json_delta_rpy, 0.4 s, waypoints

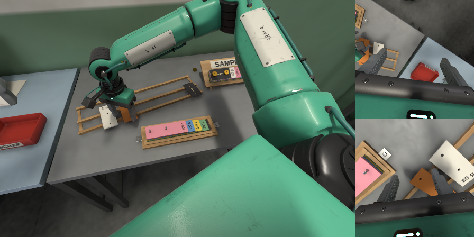R 545 -91 70, 0 0 -100, 78 63 0, 67. L 462 153 319, 0 0 -100, 0 100 0, 110. Base. Camera 119 -42 513, 53 -36 -77, -56 -83 0

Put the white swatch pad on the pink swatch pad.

{"right": {"position": {"x": 48.7, "y": 37.5, "z": 0.1}, "rotation": {"roll": -0.1, "pitch": -0.2, "yaw": 27.4}}, "left": {"position": {"x": -0.4, "y": -0.7, "z": 0.3}}}
